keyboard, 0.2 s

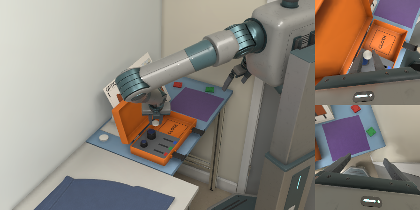R 410 1194 1872, -23 91 35, 83 0 56, 128. L -8 1223 1587, -2 88 47, 100 0 5, 35. Base. Camera 1337, 0 58 82, 100 0 0

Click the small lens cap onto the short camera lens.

L> a24 f5 s39 q1 x10
